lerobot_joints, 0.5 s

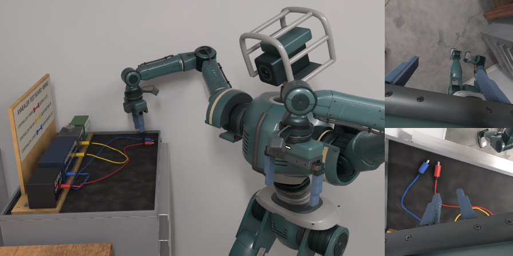R joints 46 129 -56 106 112 -87 172, 180 -583 94, -13 0 -99, 15 99 -2, 31. L joints 153 57 -123 109 -53 101 -133, 355 278 233, 0 0 -100, 0 -100 0, 110. Torso joints 395. Base. Camera 1070 792 696, -60 -72 -35, -76 65 -1
{"right_j1.pos": 45.8, "right_j2.pos": 128.8, "right_j3.pos": -56.4, "right_j4.pos": 106.3, "right_j5.pos": 112.3, "right_j6.pos": -87.2, "right_j7.pos": 172.1, "right_grip.pos": 28, "left_j1.pos": 153.2, "left_j2.pos": 56.6, "left_j3.pos": -122.9, "left_j4.pos": 109.2, "left_j5.pos": -53.0, "left_j6.pos": 101.4, "left_j7.pos": -133.4, "left_grip.pos": 100, "t1.pos": 395.0, "forward.pos": 0.0, "left.pos": 0.0, "turn_left.pos": 0.0}

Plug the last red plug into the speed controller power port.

{"right_j1.pos": 39.6, "right_j2.pos": 133.3, "right_j3.pos": -57.3, "right_j4.pos": 106.0, "right_j5.pos": 117.3, "right_j6.pos": -81.8, "right_j7.pos": 172.2, "right_grip.pos": 28, "left_j1.pos": 153.2, "left_j2.pos": 56.6, "left_j3.pos": -122.9, "left_j4.pos": 109.2, "left_j5.pos": -53.0, "left_j6.pos": 101.4, "left_j7.pos": -133.5, "left_grip.pos": 100, "t1.pos": 394.7, "forward.pos": 0.0, "left.pos": 0.0, "turn_left.pos": 0.0}
